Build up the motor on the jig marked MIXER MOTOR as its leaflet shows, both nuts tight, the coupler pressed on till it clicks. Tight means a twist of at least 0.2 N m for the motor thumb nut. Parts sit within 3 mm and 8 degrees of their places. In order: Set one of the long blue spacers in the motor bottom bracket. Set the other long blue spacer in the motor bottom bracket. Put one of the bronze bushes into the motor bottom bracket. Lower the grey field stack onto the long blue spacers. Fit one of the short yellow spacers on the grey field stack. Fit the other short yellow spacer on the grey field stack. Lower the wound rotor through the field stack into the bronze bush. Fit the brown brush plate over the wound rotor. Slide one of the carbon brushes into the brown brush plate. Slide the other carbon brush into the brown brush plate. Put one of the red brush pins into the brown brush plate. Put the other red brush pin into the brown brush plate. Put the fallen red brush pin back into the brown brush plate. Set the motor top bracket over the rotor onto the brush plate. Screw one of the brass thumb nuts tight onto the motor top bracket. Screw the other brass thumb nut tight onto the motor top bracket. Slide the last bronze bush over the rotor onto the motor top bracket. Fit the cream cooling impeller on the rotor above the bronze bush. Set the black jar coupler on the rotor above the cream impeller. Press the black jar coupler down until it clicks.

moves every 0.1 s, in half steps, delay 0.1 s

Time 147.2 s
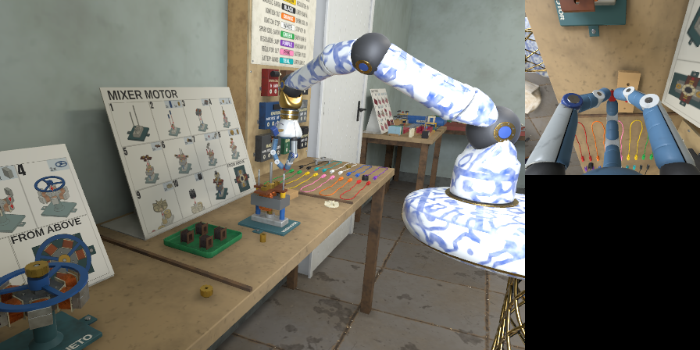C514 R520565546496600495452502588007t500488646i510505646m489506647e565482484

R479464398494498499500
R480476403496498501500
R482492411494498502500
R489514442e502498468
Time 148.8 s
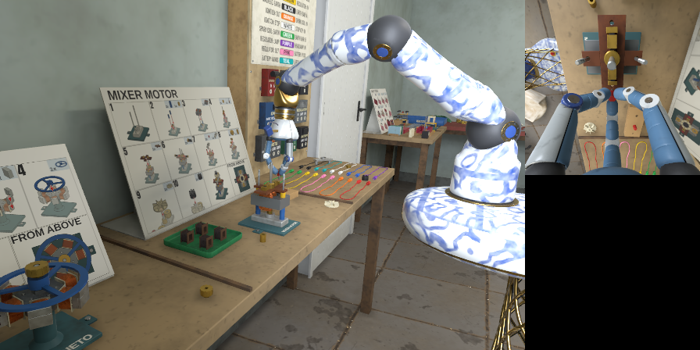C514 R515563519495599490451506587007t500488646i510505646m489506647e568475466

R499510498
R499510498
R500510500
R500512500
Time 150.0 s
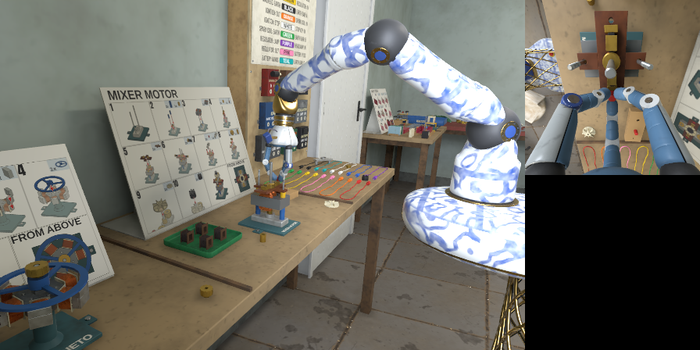C514 R515568518495599490451506587008t500488646i510506647m489506647e567477466

Rt500498500i502501500m498501500
Rt500498500i502501500
Rt500497500i503502500m498501500
Rt500498500
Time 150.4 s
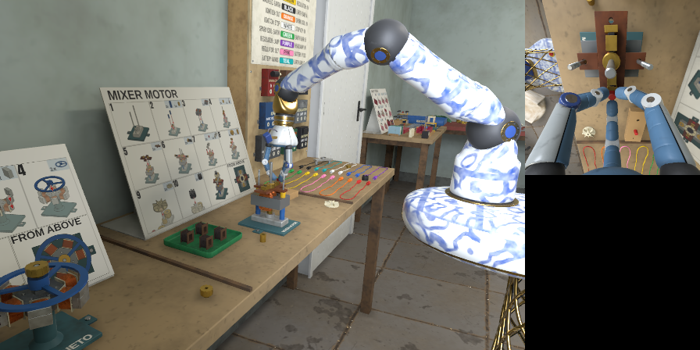C514 R515568518495599490451506587013t500485646i512507647m487507647e567477466

hold
Rm499501500
Rt500499500
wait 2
R501476502t500496500i504502500m497502500
R503454510500498500500
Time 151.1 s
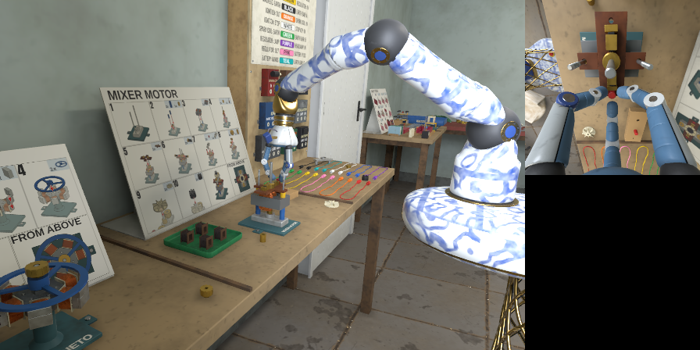C514 R515568518495599490451506587018t500483646i514508647m485508647e567477466

R507456541502496499500
R509476575503494497500i502501500e491512543
R511506596506494498500e481528556
R512526601506494498500e479536563
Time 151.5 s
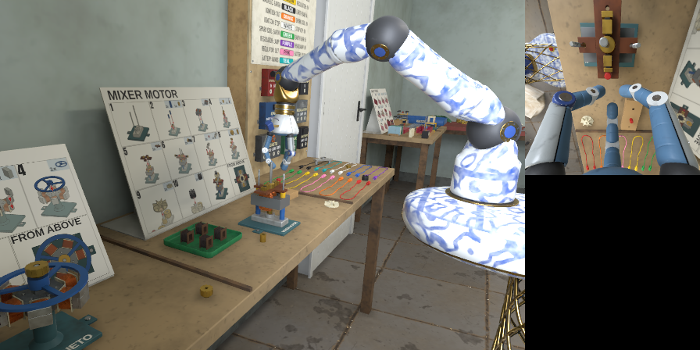C514 R516560526496600491448505586025t500479646i518510647m482510647e567475471

R513536602506494498500e480542570
R512538601506494498500e484544572
R512538601506492498500e489546573
R512540598506492498500e492550573
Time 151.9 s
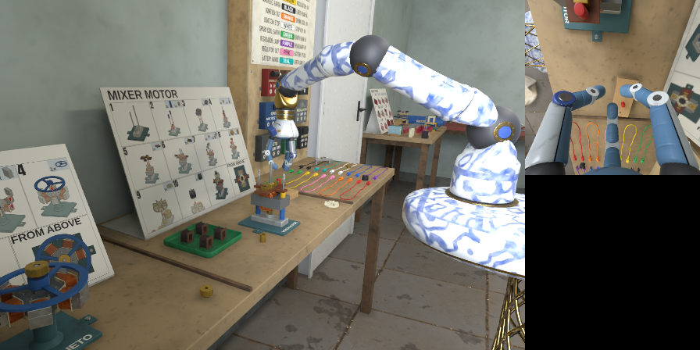C514 R519567548498600495445503583025t500479646i518510647m482510647e563484485

R512546591507494499500e496552568
R510552576506494501500
R506550549
R503544523503498500500
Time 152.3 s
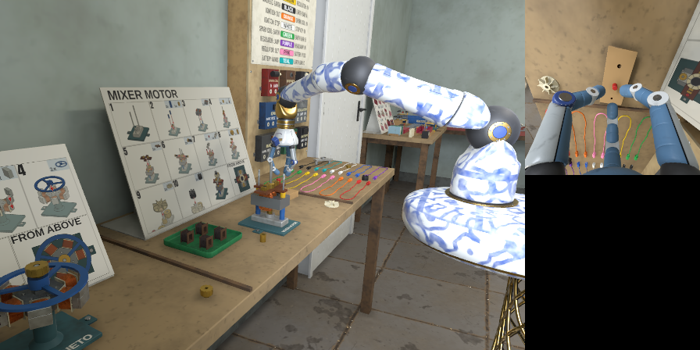C514 R521576567500600498440501580025t500479646i518510647m482510647e563495501

R499526506
hold
hold
hold
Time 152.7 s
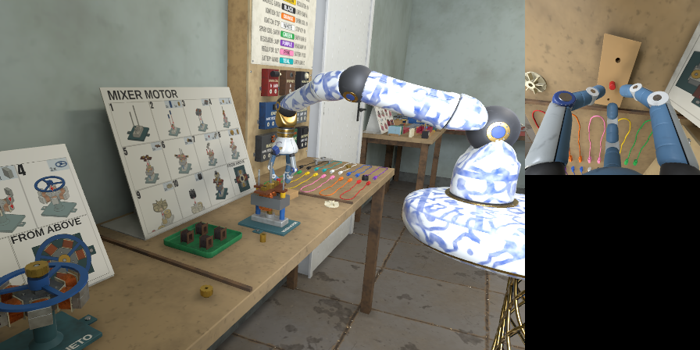C514 R522583570500600499440500580025t500479646i518510647m482510647e563499503

hold
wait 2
R500514500
R501528502502500499500
R501534502
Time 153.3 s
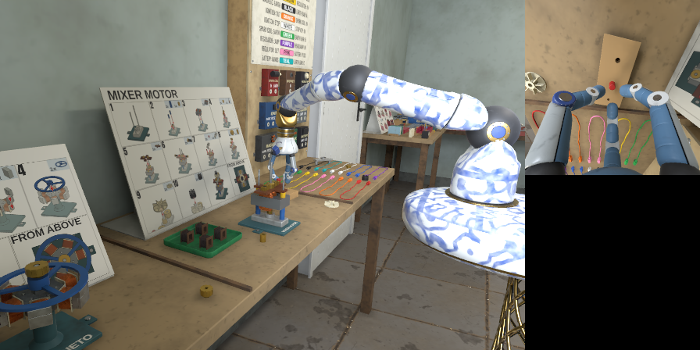C514 R522583570500600500440500580025t500479646i518510647m482510647e562500503

R500530500
R500526500
R500518500
hold
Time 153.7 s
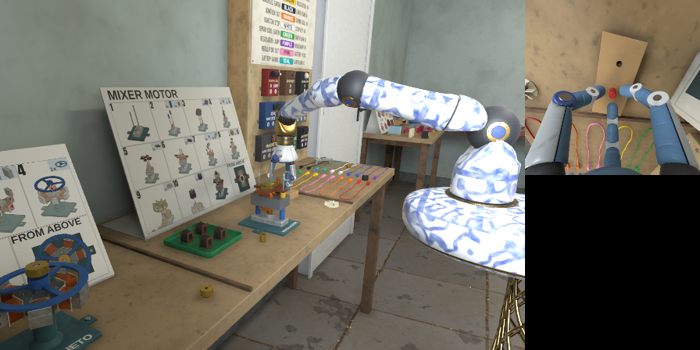C514 R522590570500600500440500580025t500479646i518510647m482510647e562503504

R502502499
hold
R500500500
Rt500502500i497499500m503498500
Rt500505500i495498500m505497500
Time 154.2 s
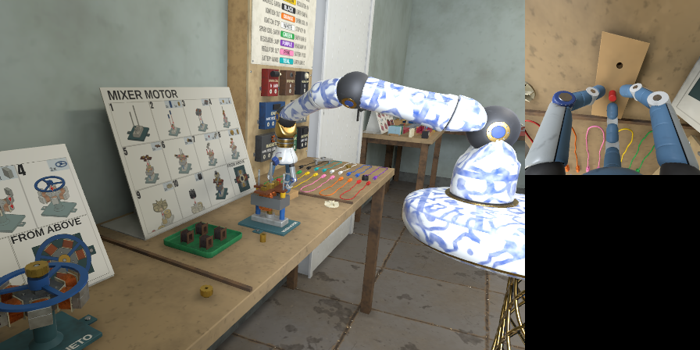C514 R522591570500600500440500580025t500479646i518510647m482510647e562503504

hold
Rt500505500i495497500m506497500
Rt500505500i495497500m506497500
Rt500505500m506497499
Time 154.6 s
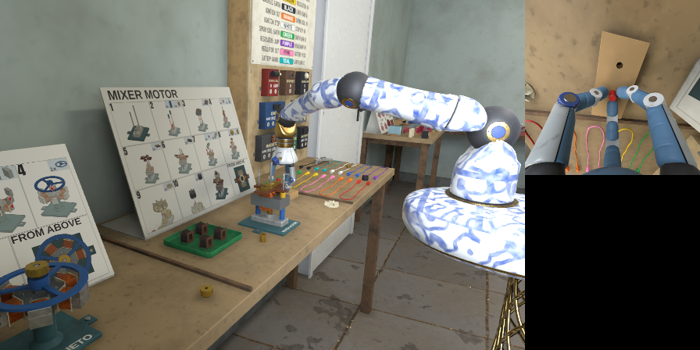C514 R522591570500600500440500580014t500485646i513508647m488507647e562503504

Rt500505500i495497499m506497499
Rt500501499i497498498m504498498
Rt500504497i492495495m508495495
Rt500507495i489493493m512493492
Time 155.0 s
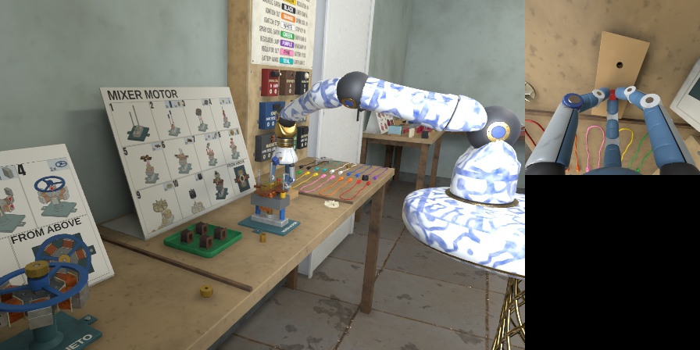C514 R522591570500600500440500580009t500487647i511507647m490506648e562503504

Rt500509495i488494493
Ri489494494
hold
hold
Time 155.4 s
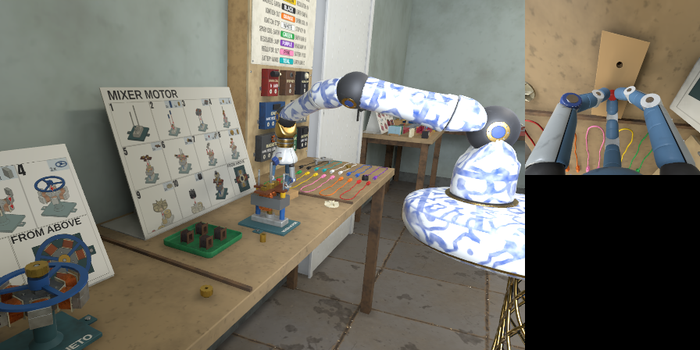C514 R522591570500600500440500580007t500488646i510506646m491505647e562503504

R500474500
R500448497500498500500
R496428480500488500500e501460473
R490422459500478497500
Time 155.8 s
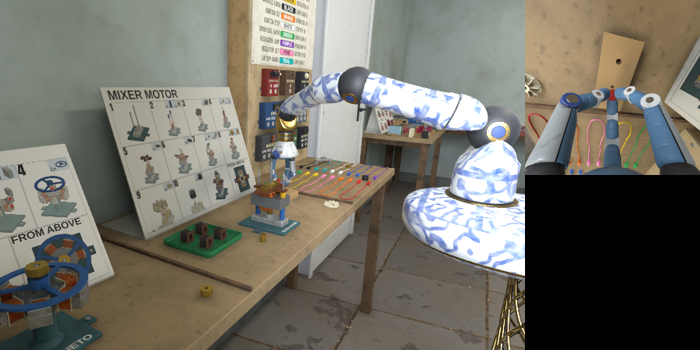C514 R522584570500600500439500579007t500488646i511506646m491505647e562500503

R483426434502472496500
R477438418500468497500
R475446409499468496500
R476450406501468494500
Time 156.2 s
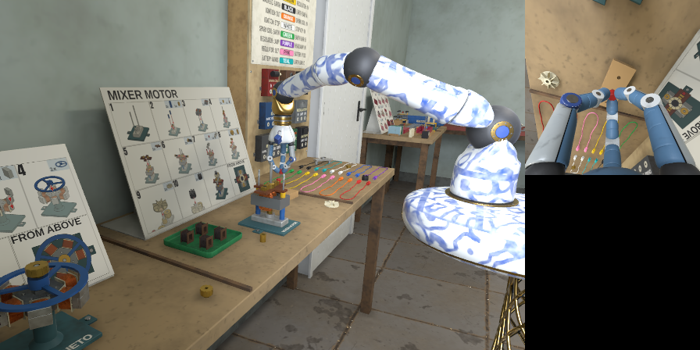C514 R518570555501600501423500564007t500488646i511506646m491505647e562489492

R476452406501468494500e507468430
R474452405499468496500
R476452406499468496500
R476452406502468496500
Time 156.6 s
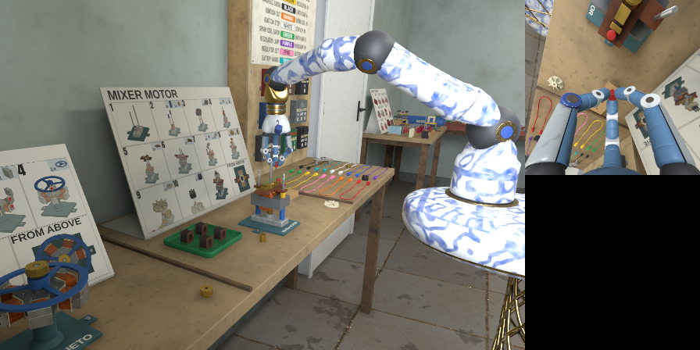C514 R512559535504600502410503544007t500488646i511506646m491505647e564481477

R476452404502468496500
R476452404500468497500e517480448
R476452406500468497500
R476458406502470496500
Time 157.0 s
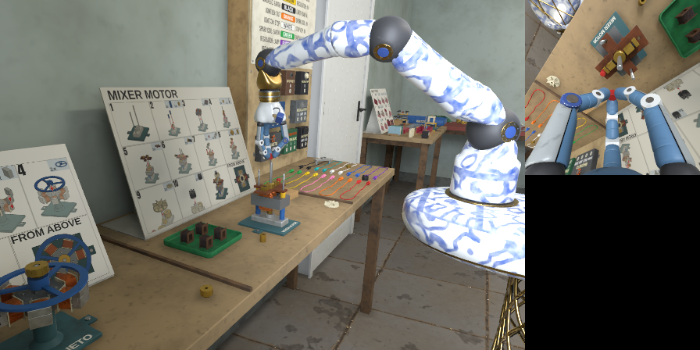C514 R507549515505600505402504521007t500488646i511506646m491505647e568475465

R475486409502472496500
R479520417502474499500
R484556446500484500500
R494578477e485528479
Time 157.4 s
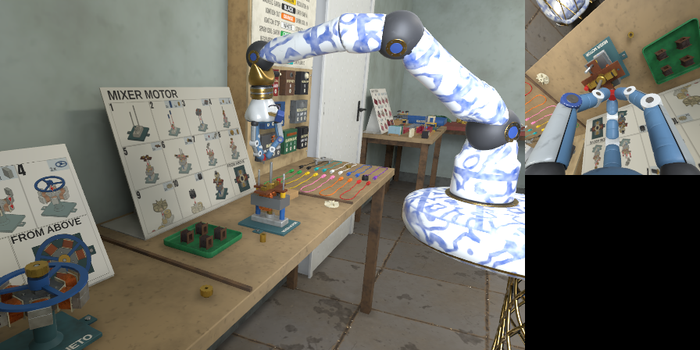C514 R502549497506600508400505501007t500488646i511506646m491505647e570474456

R499574496
R500554500500500500500
R501526502
R501508502
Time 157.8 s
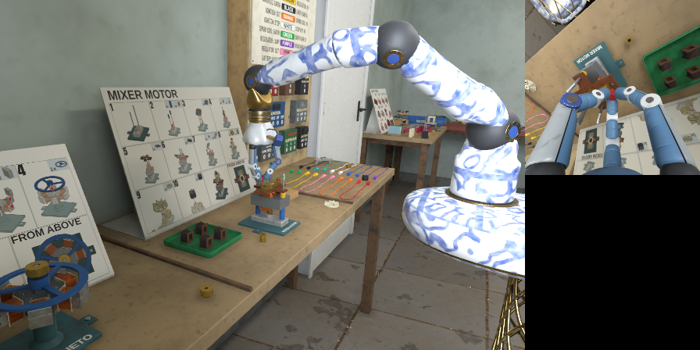C514 R502562496506600508400506501007t500488646i511506646m491505647e567479453

R500500500
hold
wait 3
R498502501497500500500
R498504504493500498500
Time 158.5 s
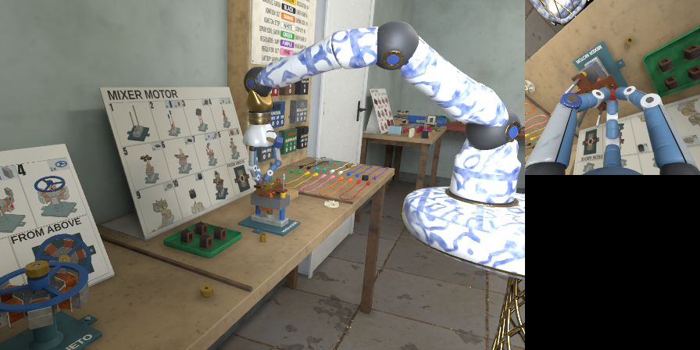C514 R502563496506600508400506501007t500488646i511506646m491505647e567479453

R498508504492500496500
R498508504492502496500
R500508503
R500508503
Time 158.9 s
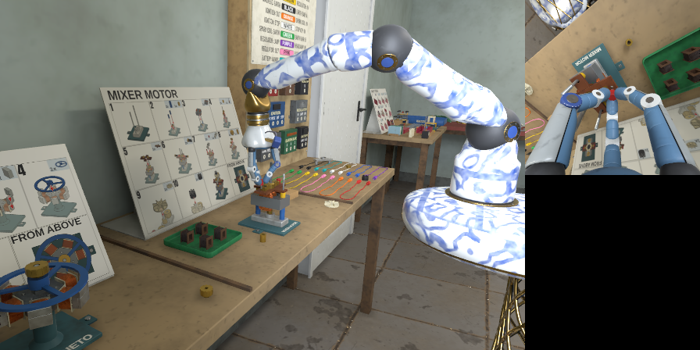C514 R501564496508600503400508501007t500488646i511506646m491505647e565481457

R501510502
R501510502
R501508502
R500508500
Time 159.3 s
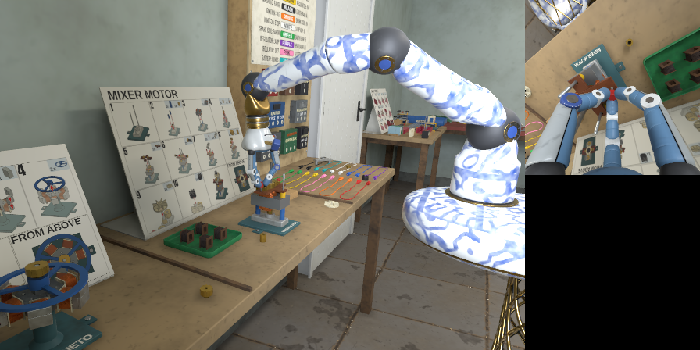C514 R501566497508600502400508501007t500488646i511506646m491505647e565482457

R500506500
hold
hold
R500500500t500506498i492495496m508496496
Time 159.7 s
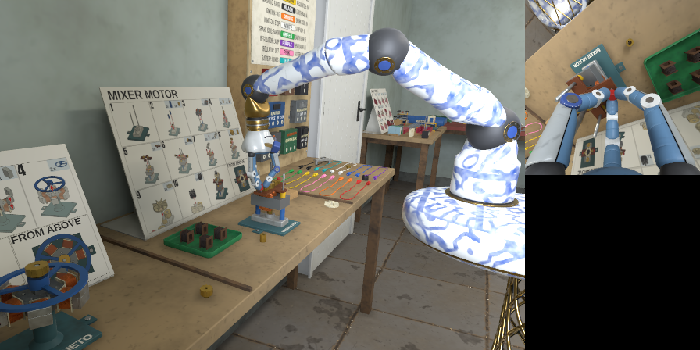C514 R501568497508600502400508501007t500488646i511506646m491505647e564482457

Rt500502499i497498499m503499499
Rt500499500i501500500m499500500
Ri501501500m499501500
Rt500498499i501501499m498501499
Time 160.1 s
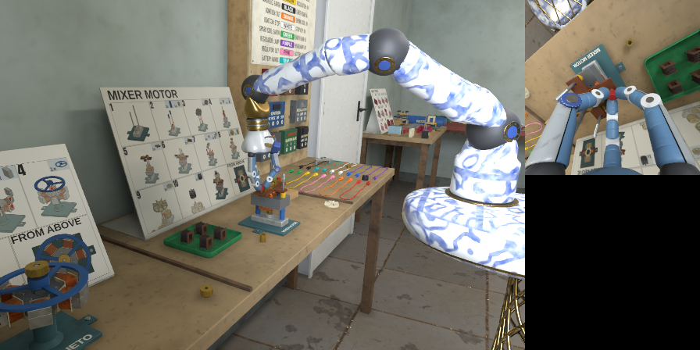C514 R501568497508600502400508501010t500486646i512506647m490505647e564482457

Rt500498499i502501499
Rt500497500m498501500
Rt500499500i502501500m498501500
Rt500500501m497502501
